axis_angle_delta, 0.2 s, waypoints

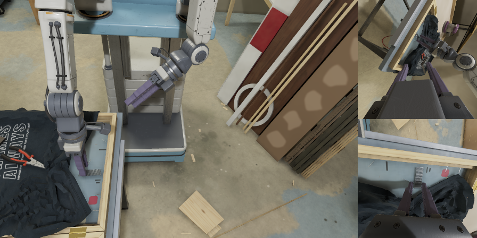R 815 -181 28, 17 0 -99, 98 2 17, 22. L 667 -35 160, 36 -76 -55, 56 -29 77, 50. Camera 1173 7 702, -63 13 -77, 9 99 10

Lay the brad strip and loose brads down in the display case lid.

right position: -0.2 0.0 0.4; rotation: 0.00 0.00 1.00 4.0
